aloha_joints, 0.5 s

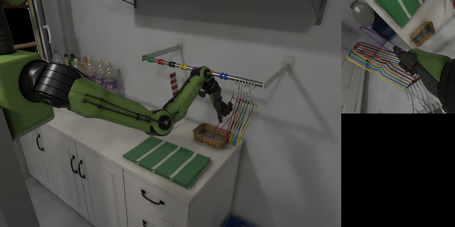R joints 44 36 71 -85 -97, 594 -590 1248, 11 -95 -30, 47 32 -83, 0, tips 64 96 79, 22 56 84, 5 56 87, -12 53 83. Torso joints 929. Base. Camera -416 -718 1733, 82 35 -46, 40 -92 2
[0.762, 0.624, 1.239, -1.480, -1.687, 0.00, 0.064, 0.096, 0.079, 0.022, 0.056, 0.084, 0.005, 0.056, 0.087, -0.012, 0.053, 0.083, 0.929, 0.000, 0.000, 0.000]

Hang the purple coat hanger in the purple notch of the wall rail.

[0.817, 0.609, 1.135, -1.473, -1.706, 0.00, 0.062, 0.097, 0.079, 0.023, 0.050, 0.072, 0.005, 0.050, 0.074, -0.012, 0.047, 0.070, 0.929, 0.000, 0.000, 0.000]
